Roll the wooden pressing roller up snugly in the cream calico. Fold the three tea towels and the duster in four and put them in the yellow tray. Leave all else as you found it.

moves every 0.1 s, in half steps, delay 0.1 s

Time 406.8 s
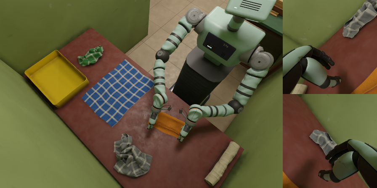C566 R521770312489597478458475413028t512519604i518560606m503559606e539722416 L567770295489597478542525588028t513481605i518440605m503440605e654747338

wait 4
R501496504 L501496504
hold
hold
R503496504
hold
R501496506t500499500i500501500m500501500 Lt500503500i500497500m500497500
R494492513502502500500 L499496504500504500500t500508500i500491500m500492500
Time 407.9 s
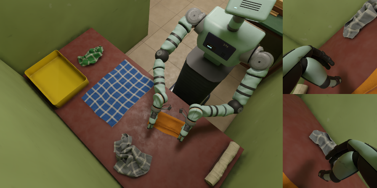C566 R521769313489597477458475413028t512519604i518560606m503559606e538722417 L567770295490597478542525588029t513481605i518440605m503440605e654747338

R488486522502504500500 L499496506502510498500t500514500i500486500m500487500
R480482534502508500500 L497496509502518498500t500517500i500483500m500483500
R473478545502512500500 L496496511502522498500t500516500i500485500m500484500
R469472554502514498500 L494498513504526497500
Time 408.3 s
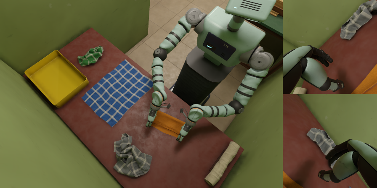C566 R518767317489597479455476414030t512518604i518561606m503560606e535722421 L566770296489597479549523584054t513494605i518427606m503427605e656746337

R468468562504516497500 L493498516504530497500
R469466564504516499500 L494500513503530495500t500502500
R471468564502518500500e469494544 L494500513505530495500i500499500
R473468564502520498500 L493500516506532497500
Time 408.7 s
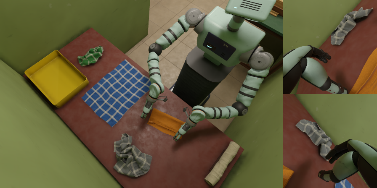C566 R511761330488598482445478419030t512518604i518561606m503560606e527723431 L565770299488598484566520572074t513504605i518417606m503417605e659744333

R477466565504520497500 L493500516504532497500
R479464567504522497500 L493500516504530497500
R482464570502524498500 L493502516504530497500
R484462572502526498500 L493502516503530495500
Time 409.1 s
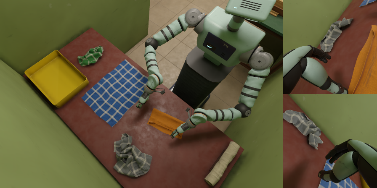C566 R505754344487598486433480429030t512518604i518561606m503560606e522722442 L563771302488599490582516555075t513505605i518417606m503417605e660740330

R488462571504528497500 L491500516503530495500
R490462571504528499500 L491502516504530497500
R490464569502528500500 L491504518504532497500
R491464565502528498500 L491504518503532495500
